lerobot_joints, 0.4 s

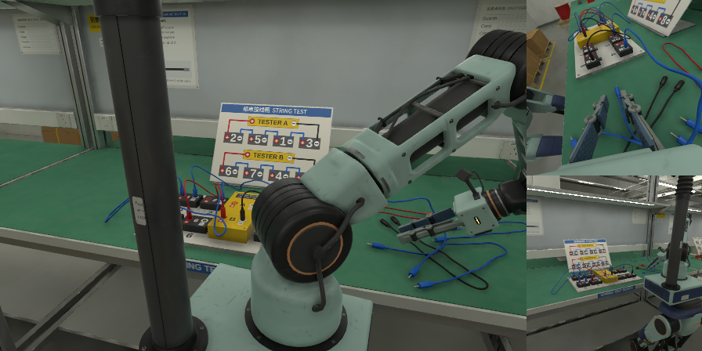R joints 52 53 11 87 31 81 35, 446 -163 916, 5 81 -58, 100 -5 1, 28. Torso joints 351. Base. Camera -351 -102 1357, 86 34 -37, 37 -93 -1
{"j1.pos": 51.9, "j2.pos": 52.7, "j3.pos": 11.4, "j4.pos": 86.8, "j5.pos": 31.1, "j6.pos": 81.4, "j7.pos": 34.6, "grip.pos": 20, "t1.pos": 351.0, "forward.pos": 0.0, "left.pos": 0.0, "turn_left.pos": 0.0}

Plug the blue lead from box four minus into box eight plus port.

{"j1.pos": 49.6, "j2.pos": 53.6, "j3.pos": 12.4, "j4.pos": 90.4, "j5.pos": 32.5, "j6.pos": 76.2, "j7.pos": 33.9, "grip.pos": 20, "t1.pos": 351.0, "forward.pos": 0.0, "left.pos": 0.0, "turn_left.pos": 0.0}
